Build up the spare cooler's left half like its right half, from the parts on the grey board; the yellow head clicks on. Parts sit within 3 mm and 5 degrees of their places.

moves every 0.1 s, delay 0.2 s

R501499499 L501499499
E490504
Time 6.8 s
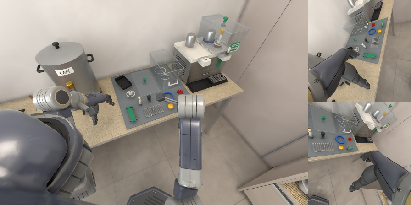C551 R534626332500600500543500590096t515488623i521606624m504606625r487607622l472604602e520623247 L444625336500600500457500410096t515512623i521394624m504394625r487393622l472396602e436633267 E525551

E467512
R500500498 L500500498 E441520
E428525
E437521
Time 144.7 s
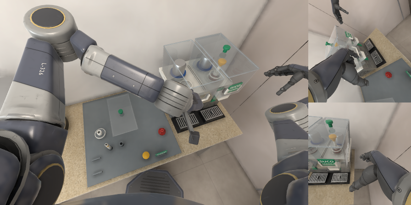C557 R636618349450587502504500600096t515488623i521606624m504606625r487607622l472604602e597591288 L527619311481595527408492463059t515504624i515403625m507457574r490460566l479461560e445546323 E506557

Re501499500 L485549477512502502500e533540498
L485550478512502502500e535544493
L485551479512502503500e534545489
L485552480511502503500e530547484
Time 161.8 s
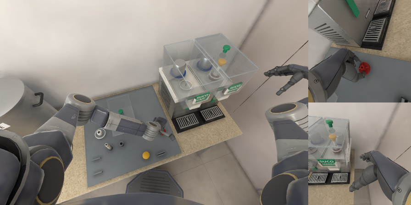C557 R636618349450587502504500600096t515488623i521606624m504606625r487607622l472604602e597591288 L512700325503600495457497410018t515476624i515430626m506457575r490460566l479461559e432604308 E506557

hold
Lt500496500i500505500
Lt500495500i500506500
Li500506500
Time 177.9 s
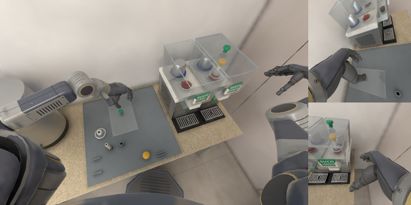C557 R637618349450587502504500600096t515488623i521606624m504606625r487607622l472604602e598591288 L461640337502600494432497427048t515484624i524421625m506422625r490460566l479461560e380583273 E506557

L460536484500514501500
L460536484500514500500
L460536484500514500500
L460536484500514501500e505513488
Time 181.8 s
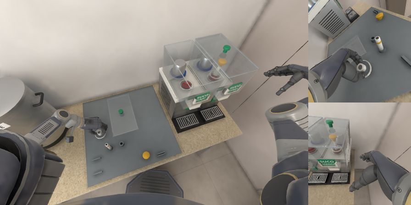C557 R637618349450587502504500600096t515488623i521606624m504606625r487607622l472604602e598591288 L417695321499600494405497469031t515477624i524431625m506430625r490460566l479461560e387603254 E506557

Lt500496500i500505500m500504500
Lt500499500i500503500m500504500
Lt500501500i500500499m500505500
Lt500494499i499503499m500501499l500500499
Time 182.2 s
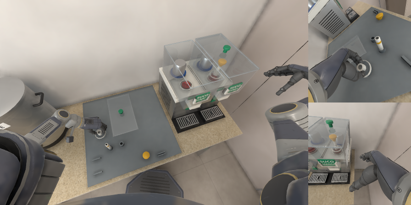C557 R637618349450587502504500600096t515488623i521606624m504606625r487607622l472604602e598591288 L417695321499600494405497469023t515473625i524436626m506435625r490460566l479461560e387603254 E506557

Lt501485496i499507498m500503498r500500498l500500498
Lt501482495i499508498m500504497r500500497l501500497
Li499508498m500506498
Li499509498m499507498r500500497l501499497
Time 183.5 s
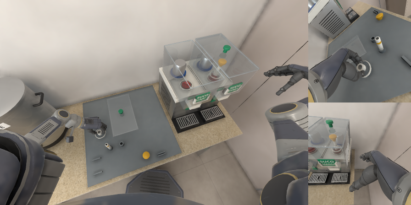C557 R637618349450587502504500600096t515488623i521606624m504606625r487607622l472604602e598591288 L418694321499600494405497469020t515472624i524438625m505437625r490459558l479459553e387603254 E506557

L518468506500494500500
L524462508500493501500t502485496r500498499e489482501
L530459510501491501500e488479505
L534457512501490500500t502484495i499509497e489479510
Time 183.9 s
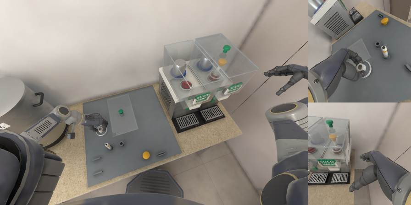C557 R637618349450587502504500600096t515488623i521606624m504606625r487607622l472604602e598591288 L423685323498600493407496464020t515472624i524438625m505437625r490459557l478458551e384599252 E506557

L535457512500489500500t502482495i498510497m501507498e491479515
L535458512500489501500t502480494i498512496m500508497e493479520
L535458513501489501500t502479493e495480524
L535458512501489500500e498482527
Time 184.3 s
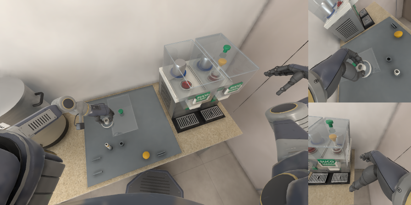C557 R637618349450587502504500600096t515488623i521606624m504606625r487607622l472604602e598591288 L437666328498600494413495451019t515472624i524438625m506436625r490457556l478458551e379589256 E506557

L535458512500489500500t503480494
L535458512500489500500
L536458512500489500500
L536459513500489501500
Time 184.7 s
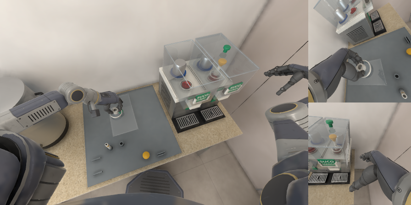C557 R637618349450587502504500600096t515488623i521606624m504606625r487607622l472604602e598591288 L452648334497600494422494438019t515471624i524438625m505436625r490457556l478458551e378580268 E506557

L536460513501489501500e517485544
L536460513501489500500e522482545
L537460512500489500500e527481546
L537461512500489501500e532478546
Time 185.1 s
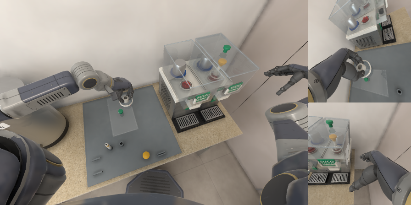C557 R637618349450587502504500600096t515488623i521606624m504606625r487607622l472604602e598591288 L468630339496600495433493426019t515471624i524438625m505436625r490457556l478458551e383575285 E506557

L538461513501489501500e535475543
L538462514501489500500e540475539
L539463514500489500500e543476536
L540464514500490501500e546476531
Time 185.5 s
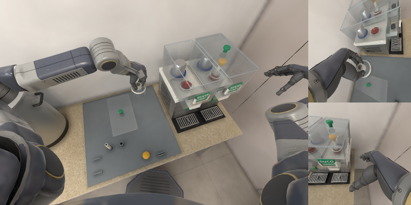C557 R637618349450587502504500600096t515488623i521606624m504606625r487607622l472604602e597591288 L485612345496600495446493416019t515471624i524438625m505436625r490457556l478458551e397565304 E506557

L541466514501490501500e549474526
L542468515501490501500e551475521
L544472516501490501500
L545476517501489501500
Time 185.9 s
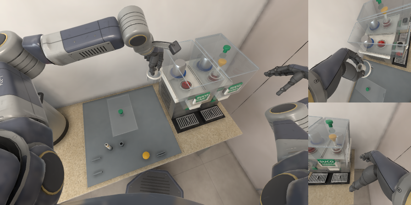C557 R636618349450587502504500600096t515488623i521606624m504606625r487607622l472604602e597591288 L503597352495600494461493408019t515471624i524438625m505436625r490457556l478458551e417554318 E506557

L545485518501489501500
L545494519501490500500e558494503
L542507519501490500500e555500499
L537520517502490501500e551508496
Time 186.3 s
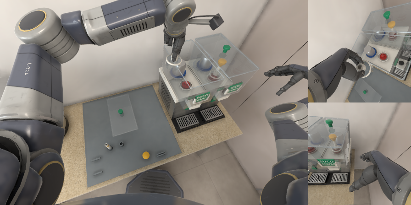C557 R636618349450587502504500600096t515488623i521606624m504606625r487607622l472604602e597591288 L523587360494600494476493403019t515471624i524438625m505436625r490457556l478458551e442546323 E506557

L529533514502490501500e544516495
L522542512501490500500e537521494
L514548509501491500500
L508549505501493501500
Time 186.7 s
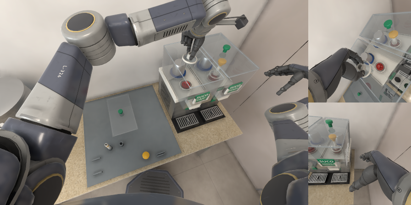C557 R636618349450587502504500600096t515488623i521606624m504606625r487607622l472604602e597591288 L540594367494600494492493401019t515471624i524438625m505436625r490457556l478458551e464549321 E506557

L503547502501496500500i498513495
L500543500501497500500
L498535499
L498526499e504512497
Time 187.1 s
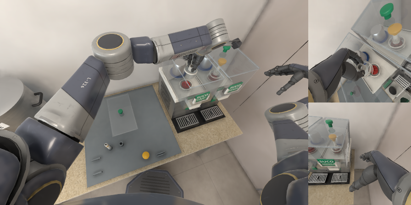C557 R636618349450587502504500600096t515488623i521606624m504606625r487607622l472604602e597591288 L546615370494600494502494400019t515471624i524438625m505436625r490457556l478458551e474559319 E506557

L498517499e503506498
L499511498
hold
hold
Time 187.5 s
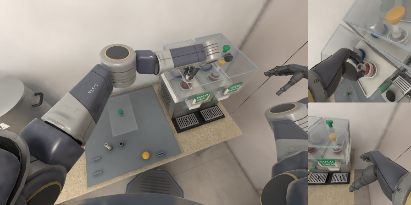C557 R636618349450587502504500600096t515488623i521606624m504606625r487607622l472604602e597591288 L545628370494600494504494400019t515471624i524438625m505437625r490457556l478458551e475565318 E506557

L498499499
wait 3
L498498498
L497498498
hold
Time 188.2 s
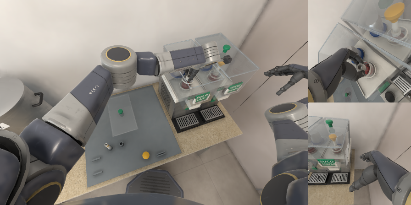C557 R636618349450587502504500600096t515488623i521606624m504606625r487607622l472604602e597591288 L546629370494600494504494400019t515471624i524438625m505437625r490457556l478458551e475566318 E506557

hold
hold
L499500498
L499502499
L498503499501500500500
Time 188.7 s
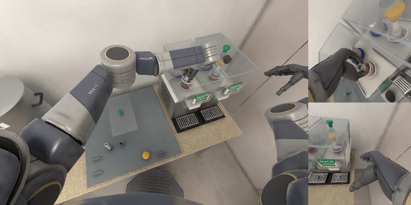C557 R636618349450587502504500600096t515488623i521606624m504606625r487607622l472604602e597591288 L545629370494600494504494400019t515471624i524438625m505437625r490457556l478458551e475566318 E506557

L498504499
L499504500
L499504500
L499504499501500500500
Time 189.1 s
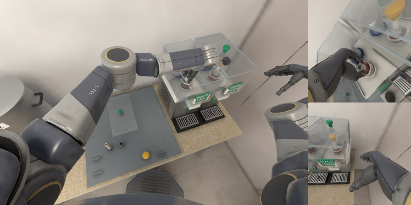C557 R636618349450587502504500600096t515488623i521606624m504606625r487607622l472604602e597591288 L545631370494600495504495400019t515471624i524438625m505437625r490457556l478458551e475567318 E506557

L500504499
L501503499
L500502500
L500501499t504480494i497513495m501508496
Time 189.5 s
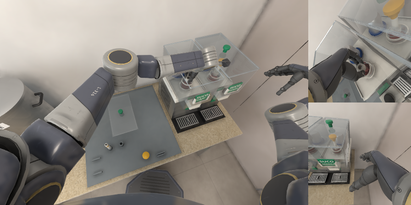C557 R636618349450587502504500600096t515488623i521606624m504606625r487607622l472604602e597591288 L546633371494600496504496400019t515471624i524438625m505437625r490457556l478458551e476568318 E506557

L498502498501500497500
L495502498502500495500
L494502498502500494500
L495502498502500495500
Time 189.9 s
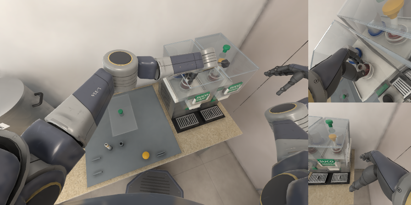C557 R636618349450587502504500600096t515488623i521606624m504606625r487607622l472604602e597591288 L546634371496600497504497400019t515472624i524438625m507437624r490457556l478458551e476569318 E506557

L496501498501500497500
L498500498
hold
hold
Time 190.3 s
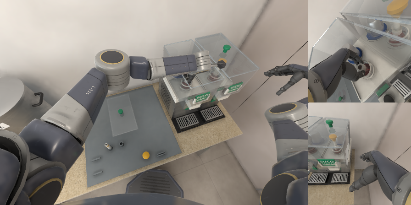C557 R636618349450587502504500600096t515488623i521606624m504606625r487607622l472604602e597591288 L545635371502600498504498400019t516472624i524438625m507437624r490457556l478458551e470570320 E506557

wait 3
Lt502484496i498510497m500505498
L498500498t501495499i499503499m500502499
Lt500501500i500499500m500499500
Lt500502500i500498500m500498500
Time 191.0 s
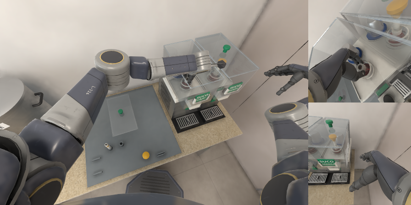C557 R636618349450587502504500600096t515488623i521606624m504606625r487607622l472604602e597591288 L545635371502600498504498400019t516472624i523438625m507437624r490457556l478458551e470570320 E506557

Lt500503500i500497500m500497500
L498499499t500504500i500496500m500496500
Lt500509500i500489500m500490500r500502504l500501504
Ll500501503
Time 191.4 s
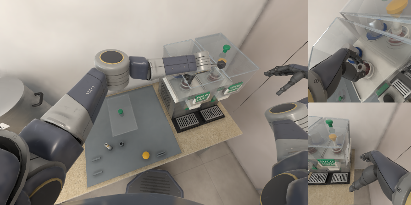C557 R636618349450587502504500600096t515488623i521606624m504606625r487607622l472604602e597591288 L545635370502600498504498400025t515475624i524435625m507434625r490457556l478458551e470570320 E506557

Lt500505500i500493500r500502507l501502506
Lr500500504l500501503
Lr500500504l500500503
Ll500500502
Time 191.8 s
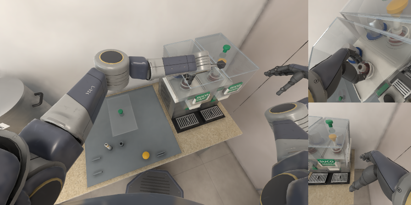C557 R636618349450587502504500600096t515488623i521606624m504606625r487607622l472604602e597591288 L545635370502600498504498400043t515483624i524425625m507425625r490459561l478460555e469570320 E506557

Lr500500502
L499497498m499500501r500500502
L499493498t500495500i500504500m499503501l501500501
L498485499m500504500r500501501
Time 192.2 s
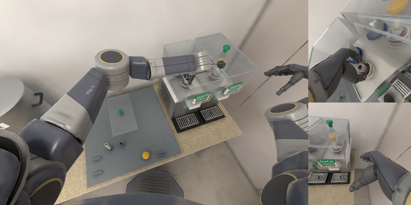C557 R636618349450587502504500600096t515488623i521606624m504606625r487607622l472604602e597591288 L545635370502600498504498400044t515483624i524424625m507424625r490459565l478461558e469570320 E506557

L498475499t500494499i500502500m500502499e499485502
L498463498500501499500t500498500i500502500m500502500
L496454496500503499500t500494499i500503500m500503500r500500499
L491451493500506500500t499500500i500501500m500501500r499500500
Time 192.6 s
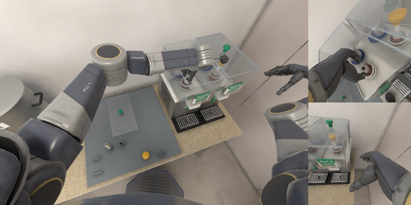C557 R636618349450587502504500600096t515488623i521606624m504606625r487607622l472604602e597591288 L544627370502600499503499400035t515478624i524428625m506427625r490460566l479461559e469566321 E506557

L486451490500509500500e479477505
L478456484499513500500e468478505
L471463479499517500500e456481503
L465474475499519500500r501500500
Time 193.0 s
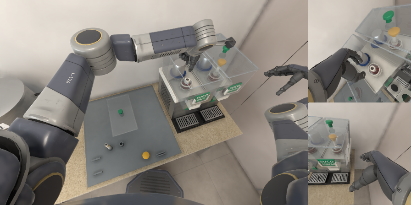C557 R636619349450587502504500600096t515488623i521606624m504606625r487607622l472604602e597592288 L540607367503600498492499400033t515477624i524429625m506429625r490460566l479461559e461558323 E506557

L461482472499519500500
L458495471499520500500
L457506471499520500500e445510489
L458516471499519500500e445513484
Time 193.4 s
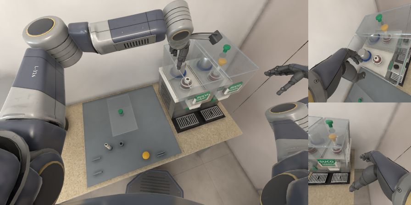C557 R636618349450587502504500600096t515488623i521606624m504606625r487607622l472604602e597591288 L525596357502600497465498406033t515477624i524429625m506428625r490460566l479461559e439551323 E506557

L459523472499519500500
L460527474499520500500
L462529475499520500500
L463532476499519500500e460525469
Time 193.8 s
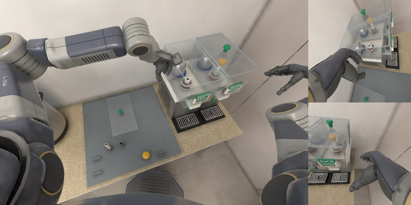C557 R636618349450587502504500600096t515488623i521606624m504606625r487607622l472604602e597591288 L507603345500600496439497421034t515477624i524429625m506428625r491460566l479461559e415556317 E506557

L463533476499519500500e462522465
L463533476499520500500e467521463
L464534476499520500500e472521462
L465535478500519500500
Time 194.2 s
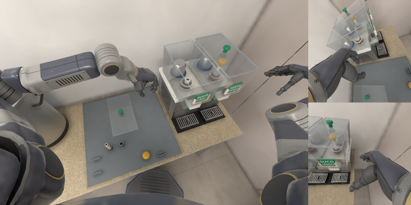C557 R637618349450587502504500600096t515488623i521606624m504606625r487607622l472604602e598591288 L491618335499600495418497442034t515477624i524429625m506428625r491460566l479461559e396568303 E506557

L465535478500519501500
L465535477500520501500
L464534477500520500500
L464534478499520500500
